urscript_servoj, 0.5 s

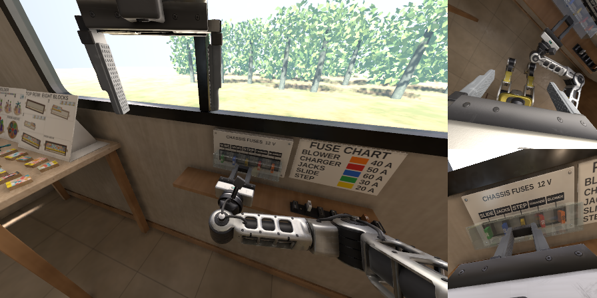R joints 48 21 -81 101 -44 -104 89, 530 -129 129, 89 -46 8, -46 -89 0, 35. L joints 151 15 -110 85 -32 97 -118, 340 36 411, 0 0 -100, 0 -100 0, 110. Torso joints 301. Base. Camera 130 -11 458, 85 -11 -51, -12 -99 0
servoj([0.8420, 0.3675, -1.4183, 1.7588, -0.7665, -1.8157, 1.5609]) # right
rq_move(173) # right
servoj([2.6385, 0.2639, -1.9278, 1.4766, -0.5655, 1.6955, -2.0593]) # left
rq_move(0) # left
set_torso([0.301])
set_base([0.000, 0.000, 0.0000])

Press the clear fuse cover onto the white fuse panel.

servoj([0.8487, 0.3733, -1.4127, 1.7313, -0.7655, -1.7873, 1.5709]) # right
rq_move(197) # right
